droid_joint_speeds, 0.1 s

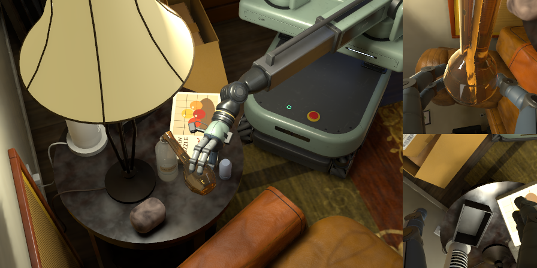R joints 27 115 172 -1 -115 -117, 521 -422 789, 0 0 -100, 0 100 0, 126, tips 0 -75 146, 12 74 147, -12 74 147. L joints -22 95 248 -53 -32 49, 897 -74 789, 97 6 -23, -24 11 -97, 68, tips 0 46 146, 12 -39 147, -12 -40 147. Torso joints 270. Camera 1704 341 2279, -51 -26 -82, -44 90 -1

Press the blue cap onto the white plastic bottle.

[0.00, 0.00, 0.000, 0.00, 0.00, 0.00, 0.00, 0.000, 0.000, 0.000, 0.000, 0.000, 0.000, 0.000, 0.000, 0.000, 0.04, -0.02, 0.001, 0.54, -0.02, -0.04, 0.58, 0.000, 0.000, 0.000, 0.000, 0.000, 0.000, 0.000, 0.000, 0.000, 0.000]
